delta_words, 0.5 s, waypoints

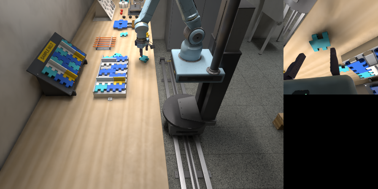R -6 669 1123, 0 100 0, -46 0 -89, 72. Base. Camera 738, -1 68 73, 100 1 0

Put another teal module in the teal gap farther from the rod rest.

R left 1 down 43 away 1 tipaway 0 B500500500
